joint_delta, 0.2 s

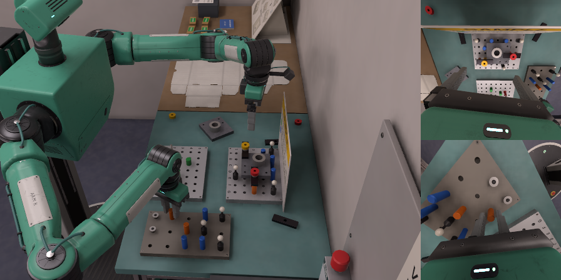R joints 80 52 -85 126 -97 91 4, 456 -202 908, 0 0 -100, -94 34 0, 25. L joints 88 17 -64 78 83 -115 60, 651 68 1098, 0 0 -100, 0 -100 0, 110. Torso joints 597. Camera 790 -939 1886, -20 72 -66, 97 24 -3

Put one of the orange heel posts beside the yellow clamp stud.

R500501500500501500499475
